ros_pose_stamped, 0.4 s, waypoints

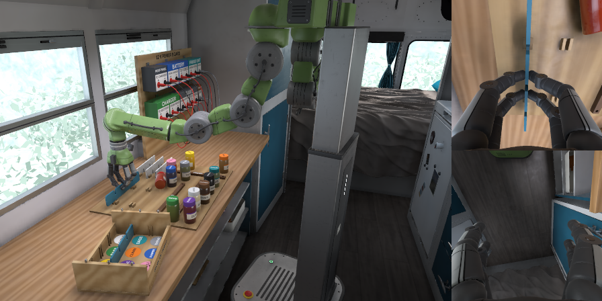R 151 -594 170, 0 0 -100, 100 2 0, 126, tips 18 -74 147, 18 74 147, -18 74 147, -18 -74 147. L 560 401 60, 0 0 -100, -96 -27 0, 0, tips 18 7 146, 18 -8 146, -18 -8 146, -18 7 146. Base. Camera -350 1139 634, 48 -79 -37, -85 -52 0
right_pose: {position: {x: 0.1505, y: -0.5938, z: 0.1700}, orientation: {x: -0.699, y: -0.715, z: 0.000, w: 0.002}}
right_gripper: {position: 0.1261}
right_thumb: {thumb_x: 0.0184, thumb_y: -0.0739, thumb_z: 0.1467}
right_index: {index_x: 0.0184, index_y: 0.0737, index_z: 0.1467}
right_middle: {middle_x: -0.0184, middle_y: 0.0737, middle_z: 0.1467}
right_ring: {ring_x: -0.0184, ring_y: -0.0737, ring_z: 0.1467}
left_pose: {position: {x: 0.5601, y: 0.4011, z: 0.0596}, orientation: {x: -0.796, y: 0.605, z: 0.001, w: 0.001}}
left_gripper: {position: 0.0000}
left_thumb: {thumb_x: 0.0184, thumb_y: 0.0073, thumb_z: 0.1456}
left_index: {index_x: 0.0184, index_y: -0.0076, index_z: 0.1461}
left_middle: {middle_x: -0.0184, middle_y: -0.0078, middle_z: 0.1461}
left_ring: {ring_x: -0.0184, ring_y: 0.0071, ring_z: 0.1462}
base: {forward: 0.0000, left: 0.0000, turn_left: 0.000}

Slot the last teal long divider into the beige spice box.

right_pose: {position: {x: 0.1499, y: -0.5931, z: 0.1705}, orientation: {x: -0.699, y: -0.715, z: 0.001, w: 0.002}}
right_ring: {ring_x: -0.0184, ring_y: -0.0736, ring_z: 0.1467}
left_pose: {position: {x: 0.5195, y: 0.4303, z: 0.1234}, orientation: {x: -0.796, y: 0.605, z: 0.001, w: 0.001}}
left_thumb: {thumb_x: 0.0184, thumb_y: -0.0092, thumb_z: 0.1371}
left_index: {index_x: 0.0184, index_y: 0.0167, index_z: 0.1317}
left_middle: {middle_x: -0.0184, middle_y: 0.0168, middle_z: 0.1320}
left_ring: {ring_x: -0.0184, ring_y: -0.0179, ring_z: 0.1322}
base: {forward: 0.0001, left: -0.0001, turn_left: 0.000}
